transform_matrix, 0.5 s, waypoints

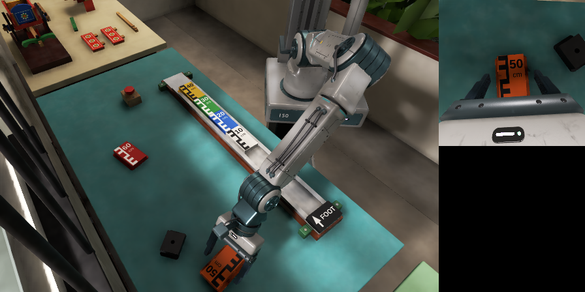R 721 -238 26, 40 -32 -86, -62 -78 0, 90. Base. Camera 998 -218 785, -65 -6 -75, -9 100 -1
matrix: 0.672 -0.620 0.405 0.721 -0.531 -0.784 -0.321 -0.238 0.516 0.001 -0.856 0.026; gripper: 0.090
base: 0.000 0.000 0.000

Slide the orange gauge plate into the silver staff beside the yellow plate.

matrix: 0.672 -0.620 0.405 0.720 -0.531 -0.785 -0.321 -0.238 0.517 0.001 -0.856 0.027; gripper: 0.015
